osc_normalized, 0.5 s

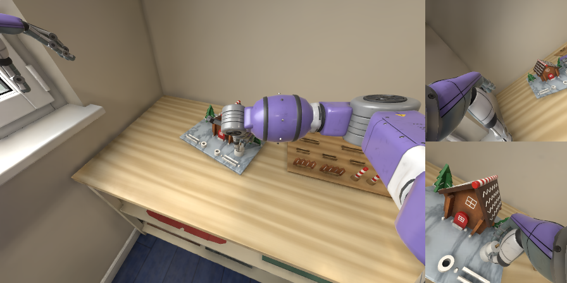R 497 -314 61, 0 0 -100, 45 -89 0, 21, tips 15 28 124, 24 64 125, 6 64 125, -10 43 55. L 650 151 374, 17 -20 -97, -63 74 -26, 96, tips 15 12 123, 21 -106 124, 4 -106 125, -13 -107 122. Base. Camera 161 -35 511, 64 -30 -71, -43 -91 0

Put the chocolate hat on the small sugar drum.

[0.001, 0.000, -0.003, 0.000, 0.000, 0.000, 0.20, -0.002, -0.056, 0.002, 0.001, 0.060, 0.002, 0.000, 0.066, 0.002, 0.000, -0.009, 0.049, 0.000, 0.000, 0.000, 0.000, 0.000, 0.000, -1.00, 0.000, 0.000, 0.000, 0.000, 0.000, 0.000, 0.000, 0.000, 0.000, 0.000, 0.000, 0.000, 0.000, 0.000, 0.000]
